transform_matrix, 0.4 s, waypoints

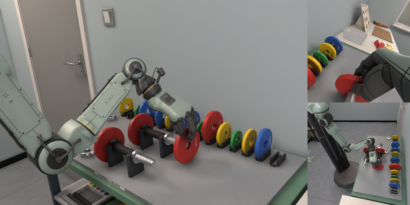R 609 169 129, 26 15 -95, 58 -82 3, 8, tips 18 42 148, 30 70 150, 5 70 149, -13 51 67. Base. Camera 387 -696 554, 13 93 -33, 98 -17 -8
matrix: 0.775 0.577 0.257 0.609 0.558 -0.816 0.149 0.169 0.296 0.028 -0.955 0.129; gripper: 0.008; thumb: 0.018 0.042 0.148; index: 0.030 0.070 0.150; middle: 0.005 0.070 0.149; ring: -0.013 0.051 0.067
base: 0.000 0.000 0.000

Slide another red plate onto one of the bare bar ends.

matrix: 0.775 0.576 0.259 0.584 0.557 -0.817 0.148 0.204 0.297 0.030 -0.954 0.134; gripper: 0.000; thumb: 0.026 0.082 0.130; index: 0.027 0.049 0.141; middle: 0.007 0.052 0.140
